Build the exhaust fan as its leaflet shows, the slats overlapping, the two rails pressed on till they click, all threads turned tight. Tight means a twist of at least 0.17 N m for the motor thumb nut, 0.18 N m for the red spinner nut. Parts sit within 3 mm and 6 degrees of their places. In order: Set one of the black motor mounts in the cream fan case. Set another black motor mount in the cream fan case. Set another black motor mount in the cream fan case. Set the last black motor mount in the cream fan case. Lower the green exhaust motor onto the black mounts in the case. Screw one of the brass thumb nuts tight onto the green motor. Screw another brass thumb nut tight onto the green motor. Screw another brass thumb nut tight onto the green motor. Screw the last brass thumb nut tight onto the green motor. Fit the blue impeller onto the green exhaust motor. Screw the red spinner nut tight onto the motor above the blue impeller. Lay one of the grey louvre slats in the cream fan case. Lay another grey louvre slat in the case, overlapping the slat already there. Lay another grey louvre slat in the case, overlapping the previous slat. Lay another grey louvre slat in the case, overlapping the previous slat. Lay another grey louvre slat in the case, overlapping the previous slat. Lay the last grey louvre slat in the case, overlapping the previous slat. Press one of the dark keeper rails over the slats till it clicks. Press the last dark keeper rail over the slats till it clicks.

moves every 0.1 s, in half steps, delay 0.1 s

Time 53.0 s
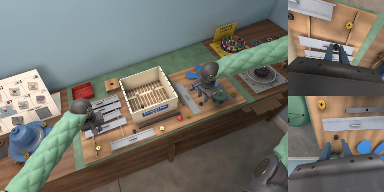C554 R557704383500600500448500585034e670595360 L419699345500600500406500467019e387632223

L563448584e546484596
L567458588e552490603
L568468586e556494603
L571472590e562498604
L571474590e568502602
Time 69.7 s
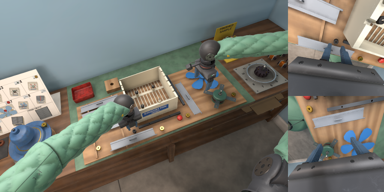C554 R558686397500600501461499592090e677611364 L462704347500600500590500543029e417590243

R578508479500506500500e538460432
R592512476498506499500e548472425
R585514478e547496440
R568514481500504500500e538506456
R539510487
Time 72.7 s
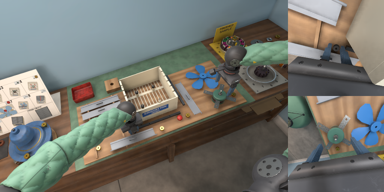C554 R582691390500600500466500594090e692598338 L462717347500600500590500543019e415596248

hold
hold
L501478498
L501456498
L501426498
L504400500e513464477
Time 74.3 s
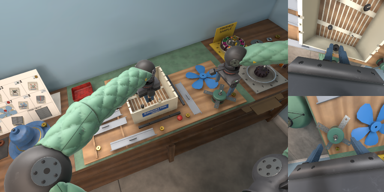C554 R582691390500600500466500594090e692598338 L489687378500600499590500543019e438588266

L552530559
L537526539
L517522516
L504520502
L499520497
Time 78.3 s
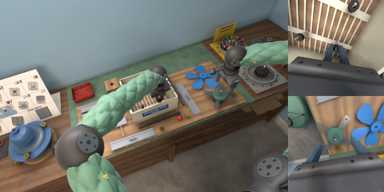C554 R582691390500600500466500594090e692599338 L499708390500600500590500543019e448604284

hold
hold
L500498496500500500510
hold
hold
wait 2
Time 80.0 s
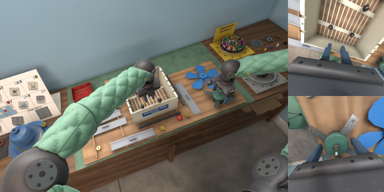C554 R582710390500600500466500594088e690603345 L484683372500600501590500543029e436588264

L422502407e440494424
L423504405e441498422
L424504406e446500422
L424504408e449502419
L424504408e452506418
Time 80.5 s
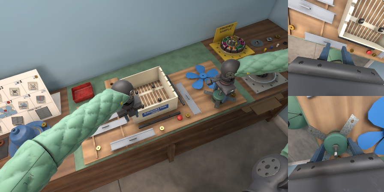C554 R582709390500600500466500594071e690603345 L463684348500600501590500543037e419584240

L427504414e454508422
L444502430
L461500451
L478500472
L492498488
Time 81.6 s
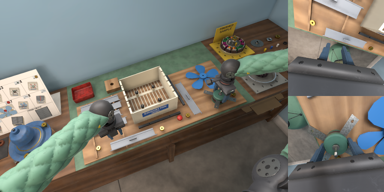C554 R583709390500600500466500594071e690603345 L447686329500600500590500543037e408584217

R481400498
R456388500
R433398502
R417420504e453522573
R412444506e442522583
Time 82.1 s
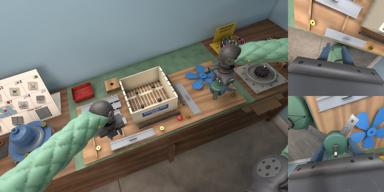C554 R574686390500600500466500594071e688602346 L447685329500600500590500544037e408584217

R417460504e445542587
R427468501e448542580
R435476499e443516562
R436478501e431476545
R429480501e419438529
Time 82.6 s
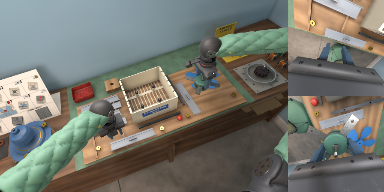C554 R553677392500600500466500594071e675608364 L447686329500600500590500543037e408584217

R425480501e410428523
R420482503
R412482506
R399478504
R390478504
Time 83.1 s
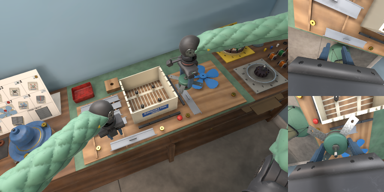C554 R531674394500600500466500594071e653591370 L447686329500600500590500543037e408584217

R384478504
R381482505
R380488507
R385502506
R395520504e379520539
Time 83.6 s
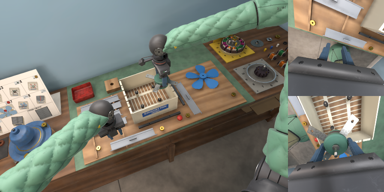C554 R500672396500600500466500594071e619578374 L447686329500600500590500543037e408584217

R421548503e413568564
R454574503e441576561
R484582501e456554539
R497572497
R503552495
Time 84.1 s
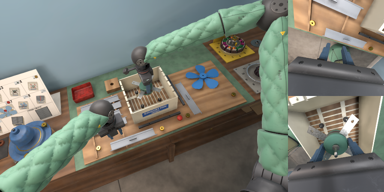C554 R482688398500600500466500594071e601588385 L447686330500600500590500543037e408584217

R502528496
R501516498
R503514499
R501506498
R501500498
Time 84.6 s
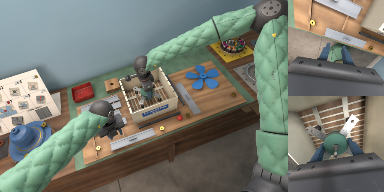C554 R482699397500600500466500594071e598591387 L447686329500600500590500543037e408584217

hold
R502492496
hold
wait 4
R501492498
R500494500
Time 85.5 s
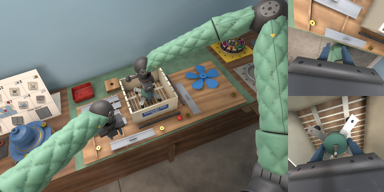C554 R482700397500600500466500594071e598592388 L447686329500600500590500543037e408584217

R500496500
R501500498
R502502496
R502502496
R501500498
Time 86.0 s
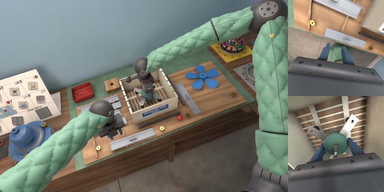C554 R482702398500600500466500594071e597592388 L447686329500600500590500543037e408584217

R501500498
R499500497
R499502497
R501502498
R502500496
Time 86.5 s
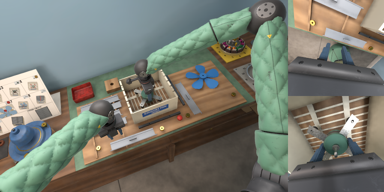C554 R482705398500600500466500594071e596593389 L447686329500600500590500543037e408584217

R502500496
R501500498
R501502498
R501506498
R501508498
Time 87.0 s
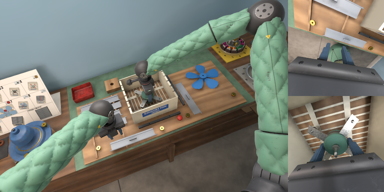C554 R482707398500600500466500594071e595594389 L447686329500600500590500543037e408584217

R501492498
hold
hold
hold
hold
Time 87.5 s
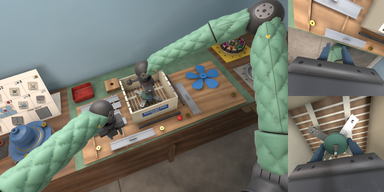C554 R482707398500600500466500594071e595594389 L447686329500600500590500543037e408584217

hold
R500498496502500501510
hold
hold
R501498498
R501492498
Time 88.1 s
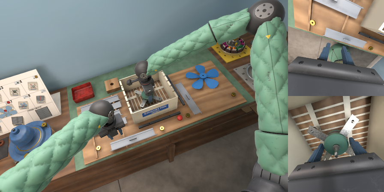C554 R482707398499600500466500594081e595593389 L447686329500600500590500543037e408584217

R501474498
R503450497 L505498498
R508418497 L519502502
R520398496 L539506511
R550400497 L567514522
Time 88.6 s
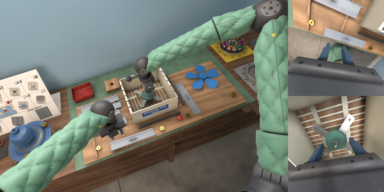C554 R483697398499600501466499594081e599590387 L448686330500600500590500544037e409584218

R583420496e586502489 L590520530
R607452497e604522495 L602524536
R621480496e614538497 L608528539
R625502496e616552496 L606530538
R623514497499500497460e614566495 L602528536
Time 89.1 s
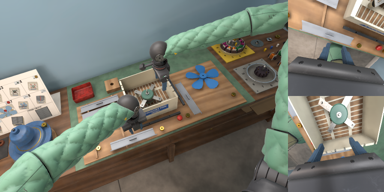C554 R506680397499600501466499594081e628592382 L472693338500600500590500543037e419582237

R619520495499500497460e614582495 L600528533
R613520495501500498460e609594493 L587526527
R595518495501500498468e589592493 L560520519
R572514496e566584495 L531510510
R563510496 L518508504
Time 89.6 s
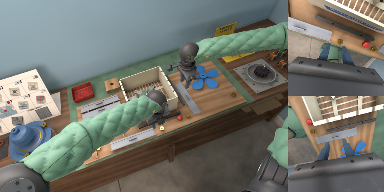C554 R536686397499600500466499594041e660615379 L496700347499600500590500544037e432584256

R556508497 L514508502
R543506498
R529504498
R525502498e511568505
R524502496e506606511
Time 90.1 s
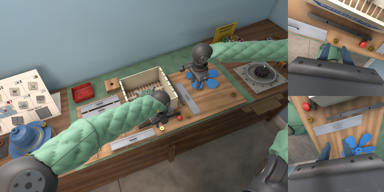C554 R549688396499600500466499594037e673638378 L499702348500600500590500543037e433585259

R520502494e492642518
R520502496e482646516
R523506497e484628506
R523502497
R524502496
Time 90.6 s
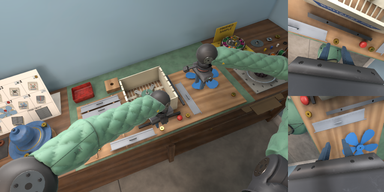C554 R554690396499600500466500594037e672674381 L499702348500600500590500543037e433585259

R521500497
R521502497e502534490 L501498498
R525502498e511522485
R534504498e523516478
R539504496e532508473
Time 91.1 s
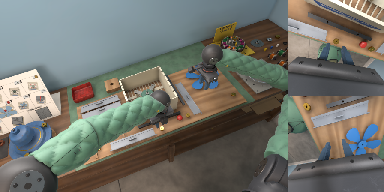C554 R560691396500600500466499594037e672689378 L499702348500600500590500543037e433585259

R539504496e535504472
R537504495e532502473
R538504498e533502471
R541506497e535504468
R546506497e536504464
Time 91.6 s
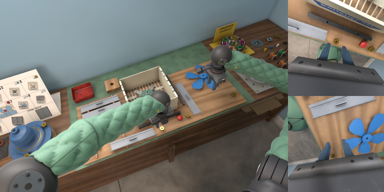C554 R570693396499600500466499594037e681692370 L499703348500600500590500543037e433585259

R550508497e538506460
R554508496e541510455
R556508497e541506453
R565512497e546508444
R583518496e553514428
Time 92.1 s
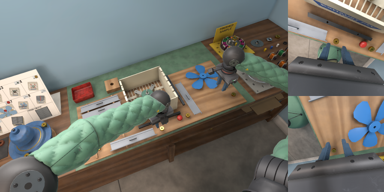C554 R584696396499600500466499594037e691695358 L499702348500600500590500543037e433585259

R589520497e555514419
R577522496e547514427
R550518497e526512453
R525510498
hold
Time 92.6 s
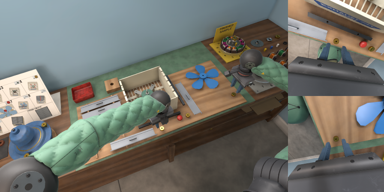C554 R604702395499600500466499594037e704699339 L499702348500600500590500544037e433585259

R499498497
hold
hold
hold
hold
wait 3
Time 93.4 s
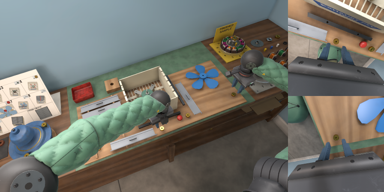C554 R605703395500600500466500594037e704700338 L499703348500600500590500543037e433585259

R499498497
hold
hold
R501496498 L501512498
L502528496
L502544496
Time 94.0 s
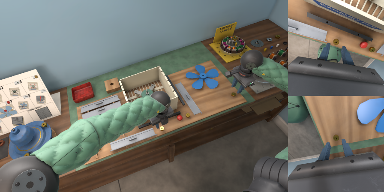C554 R605703395500600500466500594037e704700338 L499705348500600500590500543037e433585260

L499552497
L499544497
L501528498e508518521
L501514498
L499504497
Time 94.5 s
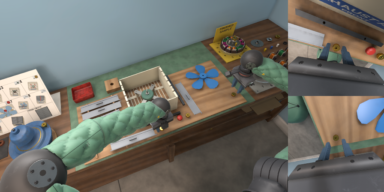C554 R605703395500600500466500594037e704700338 L499716348500600500590500543037e434590264

hold
R499496497 L501498498500500500477
hold
hold
hold
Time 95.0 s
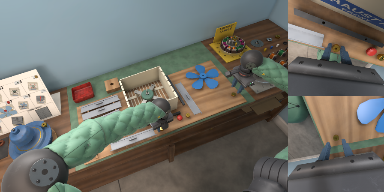C554 R605703395500600500466500594037e704700339 L499716348500600500590500543023e434591265

hold
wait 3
L500478496
L499454497
L497424501500494500500
L493400506500486500500
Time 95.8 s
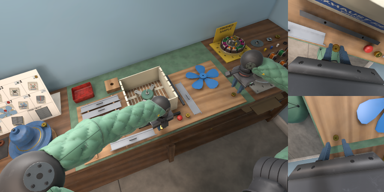C554 R605703395500600500466500594037e704700339 L499710348500600500590500544023e434589263

L483384518500464500500
L472390531500440500500e530450478
L463414547500418500500e544456496
L454438558500402500500e554464512
L449464563500394500500e558476527
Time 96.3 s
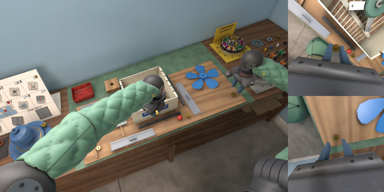C554 R605703395500600500466499594037e704700338 L493684357500600500556500583023e439575254

L449482563500394500500e560486537
L449494563502392501500
L450500561502394501500
L455508554502404501500e523530550
L461520546502418501500e511538549
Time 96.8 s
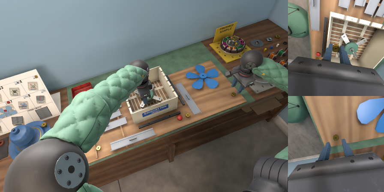C554 R605703395500600500466500594037e704700339 L479682374500600500461500592023e454570261

L472540531500444500500
L489548515500472500500
L497546503502488501500
L499536497e486534522
L500524496e474538519
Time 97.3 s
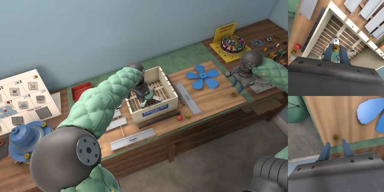C554 R605703395500600500466500594037e704700338 L474693381500600500430500572023e456577269

L499518497e477536516
L501512498
L502506496
L502500496
hold
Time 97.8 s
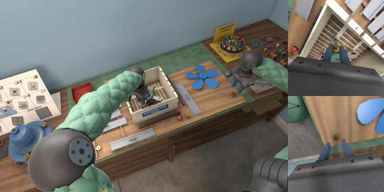C554 R605703395500600500466500594037e704700339 L474698381500600500431500572023e452581271

hold
L499498497
hold
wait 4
L502498496
L502500496
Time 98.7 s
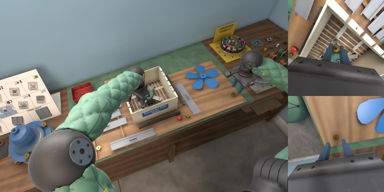C554 R605703395500600500466500594037e704700339 L474698381500600500431500572023e452581271

L500502496
L499506497
L499506497
L501506498
L501506498
